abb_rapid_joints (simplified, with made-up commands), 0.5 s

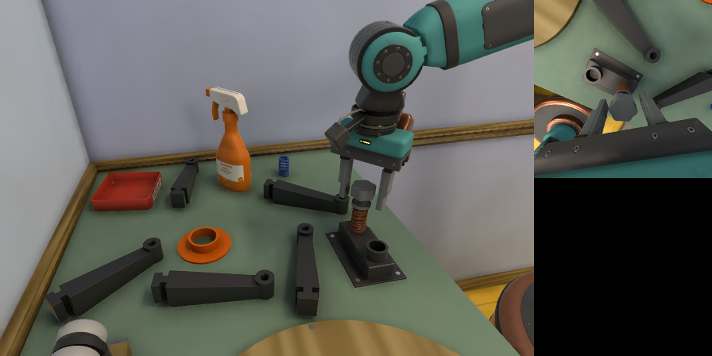R joints 0 6 104 0 70 124, 700 0 104, 0 0 -100, 82 -57 0, 54. Camera 837 494 424, 4 -86 -50, -100 -4 -1
MoveAbsJ [0.0,5.8,104.1,0.0,69.8,124.5], v10, fine, tool0;
g_MoveTo 54.1;

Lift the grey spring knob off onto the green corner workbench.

MoveAbsJ [0.0,5.7,104.2,-0.2,69.8,167.5], v10, fine, tool0;
